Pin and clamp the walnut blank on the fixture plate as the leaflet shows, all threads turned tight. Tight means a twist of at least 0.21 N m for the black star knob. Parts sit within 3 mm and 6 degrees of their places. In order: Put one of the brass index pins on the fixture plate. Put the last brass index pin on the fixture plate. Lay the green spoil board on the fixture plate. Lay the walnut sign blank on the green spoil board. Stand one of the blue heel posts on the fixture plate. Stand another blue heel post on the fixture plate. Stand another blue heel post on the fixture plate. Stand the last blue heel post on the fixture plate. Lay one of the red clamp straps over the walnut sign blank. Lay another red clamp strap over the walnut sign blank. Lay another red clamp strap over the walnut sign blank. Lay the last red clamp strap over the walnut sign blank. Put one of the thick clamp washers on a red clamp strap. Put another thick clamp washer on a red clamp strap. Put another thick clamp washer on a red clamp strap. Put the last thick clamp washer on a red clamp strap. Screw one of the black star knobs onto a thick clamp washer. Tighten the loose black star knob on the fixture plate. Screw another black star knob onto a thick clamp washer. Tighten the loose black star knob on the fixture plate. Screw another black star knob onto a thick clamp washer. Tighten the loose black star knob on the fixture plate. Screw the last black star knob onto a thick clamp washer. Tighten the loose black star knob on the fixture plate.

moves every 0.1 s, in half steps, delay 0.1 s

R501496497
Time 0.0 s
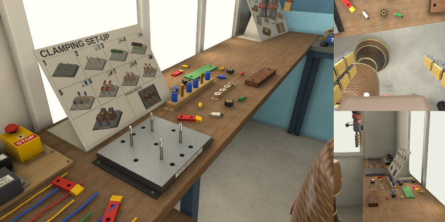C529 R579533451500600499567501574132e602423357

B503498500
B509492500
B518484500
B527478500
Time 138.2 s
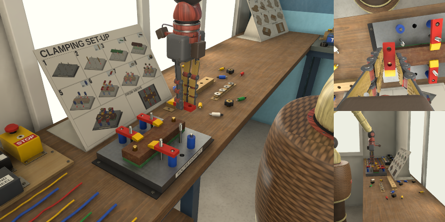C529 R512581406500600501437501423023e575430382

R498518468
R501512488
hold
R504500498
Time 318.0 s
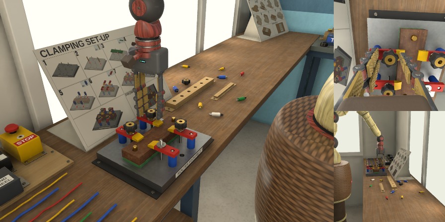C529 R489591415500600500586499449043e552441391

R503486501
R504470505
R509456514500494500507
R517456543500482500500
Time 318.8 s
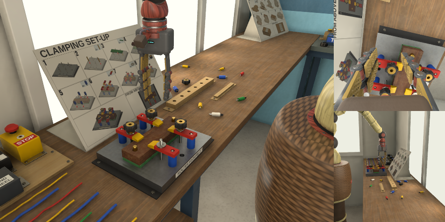C529 R494582432500600499597500474050e559438398

R539496608502434499500
R538496601502434499500
R536496598504434498500
R536498596504434498500
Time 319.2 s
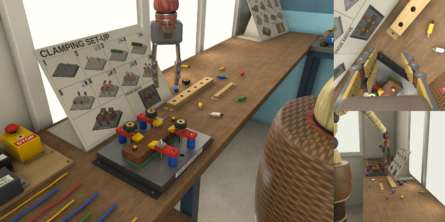C529 R501582455500600499598500522050e560440408

R533498595502434499500
R535498594502434499500
R536498596503434501500
R536498598502434499500
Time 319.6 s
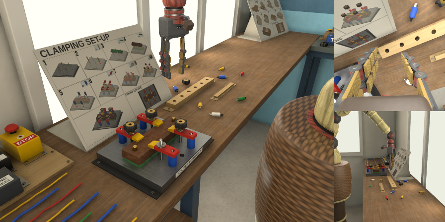C529 R508582475500600499576500565050e562444418

R536500602502434499500
R537508609502434499500
R540518610502438499500
R536534602502446499500
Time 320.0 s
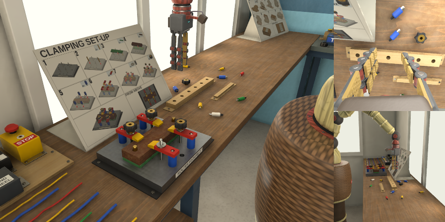C529 R514583495500600499542501591050e562448428

R531546587503456501500
R521552559503472501500
R510548531504486500500
R503532507
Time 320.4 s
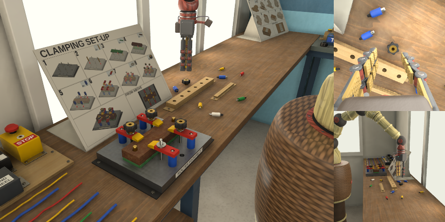C529 R520594515500600498511502599050e562461443

R501514497
R498502496
R500500496500500500500
hold
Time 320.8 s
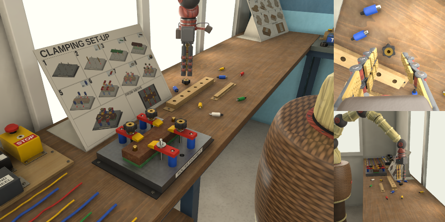C529 R520598515500600500510500600050e562462443

hold
hold
hold
R498496496
R497496495
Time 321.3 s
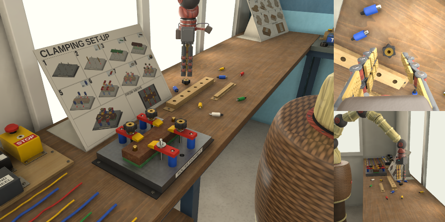C529 R520598515500600500509500600050e561462443

hold
hold
hold
R501500497
R501506497
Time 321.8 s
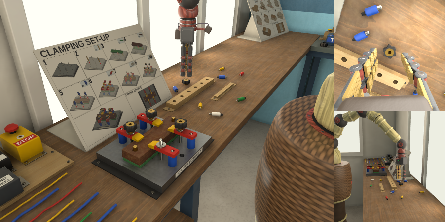C529 R520598515500600500509500600050e561462443

R501520497
R501534497
R503540497
R501534497
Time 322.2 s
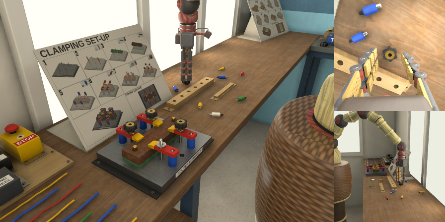C529 R520605515500600499509501600050e560466446

R501520497
R501508497
hold
hold
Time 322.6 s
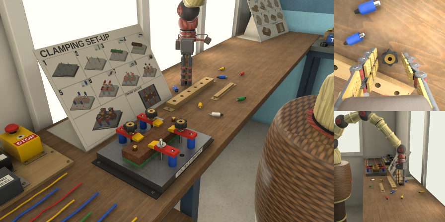C529 R520608515500600499509501600050e560468447

R499496498502500499471
hold
hold
hold
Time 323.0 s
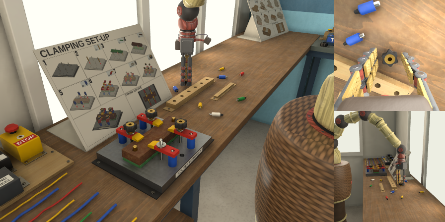C529 R520608515500600500509500600049e559468446

hold
hold
hold
hold
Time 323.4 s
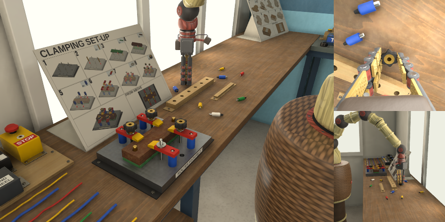C529 R520608515500600500509500600032e559468446

hold
hold
hold
hold
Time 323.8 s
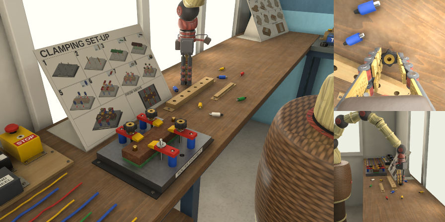C529 R520608515501600500509500600031e559468446

R501492497
R501482497
R499460494500498500500
R499436487500494500500
R495416465500486500500
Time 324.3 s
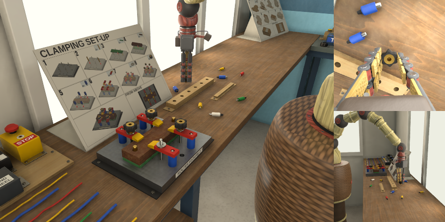C529 R520603514500600500508500600031e560465445

R489408439500474500500
R483416411500458500500
R479432393497446499500
R478454385497438499500
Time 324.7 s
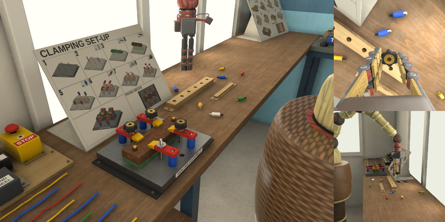C529 R517584497500600501480499598031e564448428

R477468387497434499500
R478480391497432499500
R481484396497432499500
R483488400497432499500
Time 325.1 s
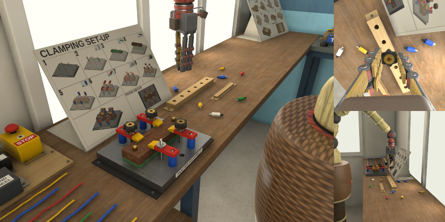C529 R513580477500600501441499581031e565442417

R484492404497430499500
R483496406498430501500
R483498406498432501500
R484498408500432500500
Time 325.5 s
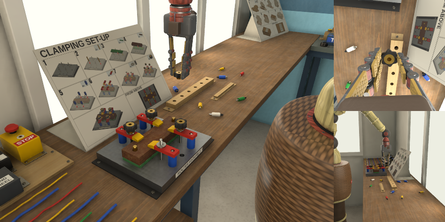C529 R510578457500600501409500542031e566437406

R484498408500432500500
R484498408497432499500
R484498408497432499500
R484496408498432501500
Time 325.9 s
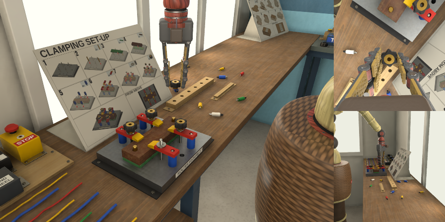C529 R506578437500600501400501493031e567434396

R483496406498432501500
R484496404497432499500
R483498400497432499500
R482500394498434501500
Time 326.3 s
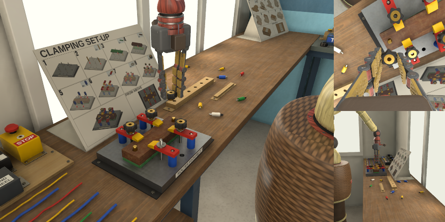C529 R502578414501600501420501440031e568432386

R479500388496434502500
R480500386496436502500
R480502390497442499500
R485512410497458499500
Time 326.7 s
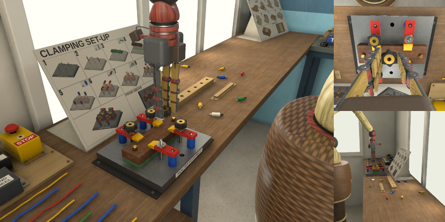C529 R498579391500600501455501411031e567431378

R489522437496474502500
R494520468496486502500
R499510489
R502502499
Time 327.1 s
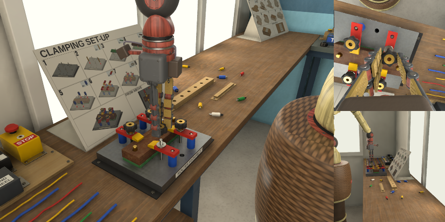C529 R496583382500600500467500406031e564433375

hold
hold
R502498499
hold
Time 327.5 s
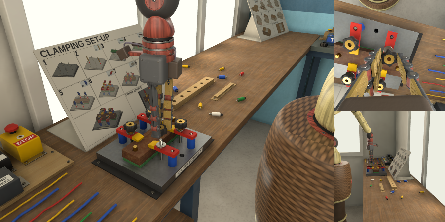C529 R496583382500600500467500406031e564433375

R503498503
R506498504
R505498502
hold
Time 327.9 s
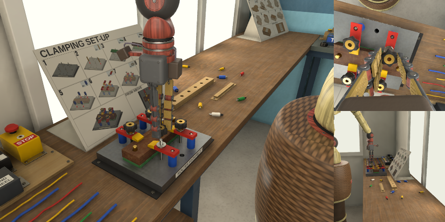C529 R496584382500600500467500406031e563433375

hold
R503500501
R504504500
R504508500
R504508500
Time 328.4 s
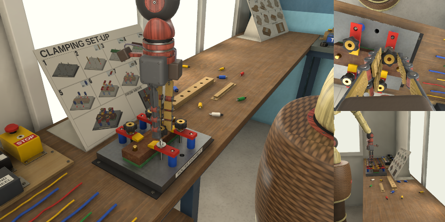C529 R496585382500600500467500406031e563434376

R503508501
R503506501
R503508501
R503508501
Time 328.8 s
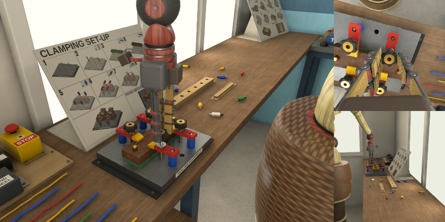C529 R497587382500600500467500406031e561435376

R502508499
R504508498
hold
R503502501
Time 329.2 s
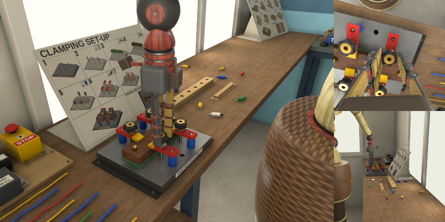C529 R497589382500600500467500406031e560436376

hold
hold
R503502501500532500500
R503502501500568500500
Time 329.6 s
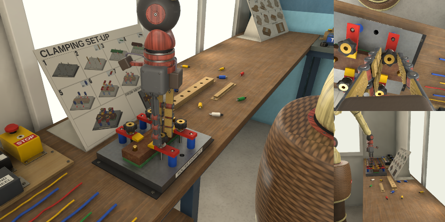C529 R497589382500600500465500406031e559436376

R503502501498596501500
R503502501498612501500
R502502499498618501500
R502502499498620501500
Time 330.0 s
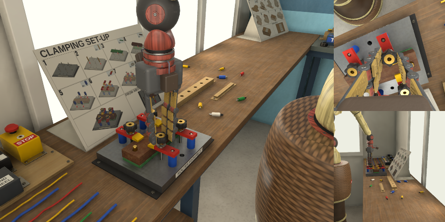C529 R497589382501600500412501453031e559436376

R502502499498620501500
R502502499498620501500
R502502499498618501500
R502502499498618501500
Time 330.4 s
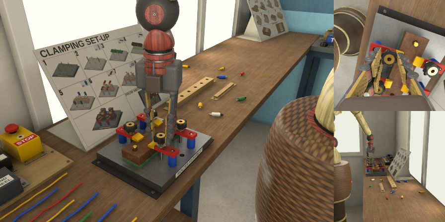C529 R497589382501600500407501537031e559436376

R502502499499620503500
R502502499499620503500
R502502499498620501500
R502502499500620500500
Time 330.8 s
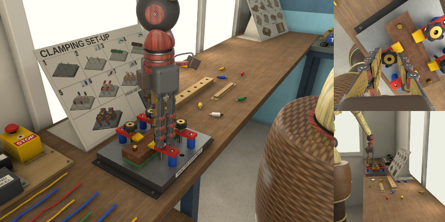C529 R497589382501600500467501594031e559436376

R502502499501620502500
R502502499501620502500
R500502500500620500500
R500502500500620500500
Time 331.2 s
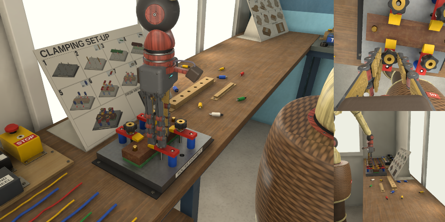C529 R497589382501600499560500580031e559436376

R500502500501620502500
R501502502501620502500
R501502502500620500500
R503502501500620500500
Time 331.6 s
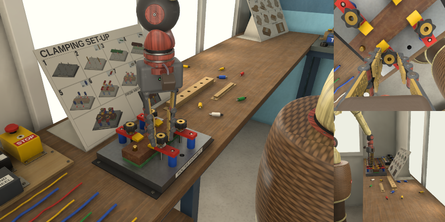C529 R497589382501600499600499506031e559436376

R503502501500618500500
R503502501500618500500
R503502501500620500500
R503502501500618500510
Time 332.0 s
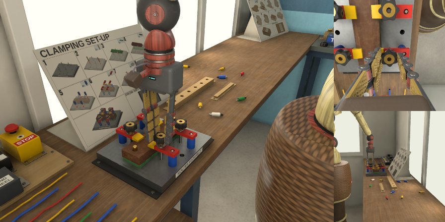C529 R497589382500600499577499436031e559436376

R503502501500606500500
R503502501500586500500
R503502501500552500500
R503502501500514500500
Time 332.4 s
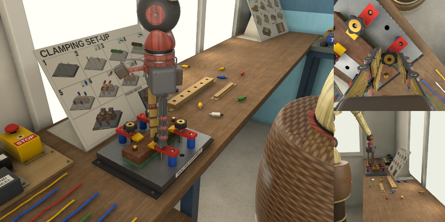C529 R497590382500600500518500402034e559436376

R504498500500470500500
R504496500500434500500
R504494498500406500500
R502496499500390500500
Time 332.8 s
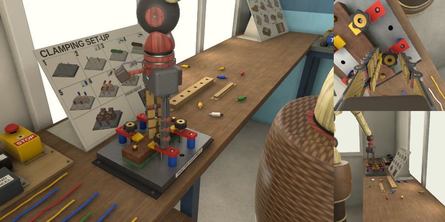C529 R497590382501600500554499416041e559436376

R503498501500384500500
R503498501500382500500
R503496501500382500500
R504496500500382500500
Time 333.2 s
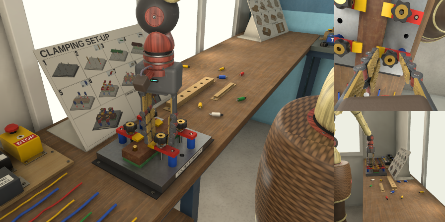C529 R497590382501600500597499475041e558436376

R504496500500382500500
R502496499500382500500
R502496499500382500500
R503498501500382500500
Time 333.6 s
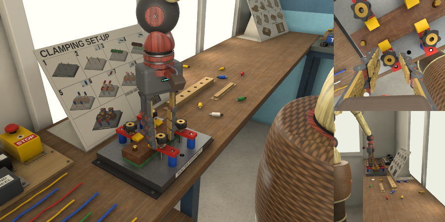C529 R497590382501600500582499558041e559436376

R503498501500382500500
R503498501500382500500
R502496499500382500500
R504496500500382500500
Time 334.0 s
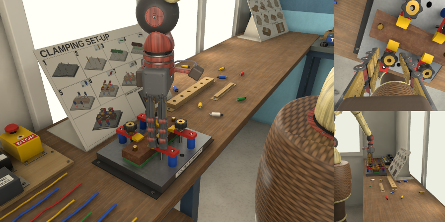C529 R497590382501600500509500600041e558436376

R504496500500382500500
R503496501500382500500
R502496499500384500500
R502498499500384500500
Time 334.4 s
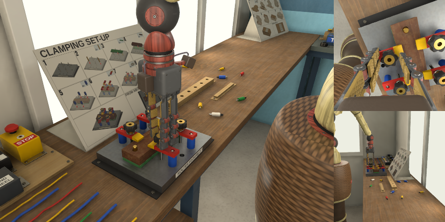C529 R497590382501600500423501563041e558436376

R502498499500382500500
R503498501500382500500
R503496501498382501500
R504496500498382501500
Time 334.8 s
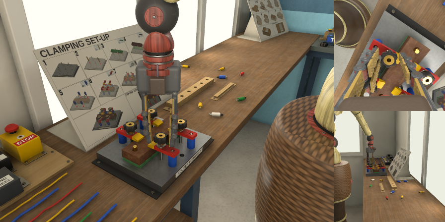C529 R497590382501600500402501482041e558436376

R504496500501382502500
R503498501501384502480
R502496499500396500500
R502496499500416500500
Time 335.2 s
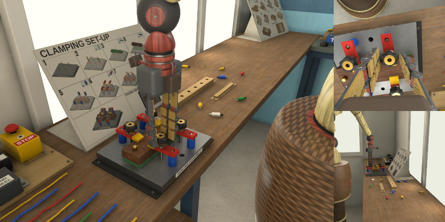C529 R497590382501600500447500415041e558436376

R502496499500450500500
hold
hold
hold
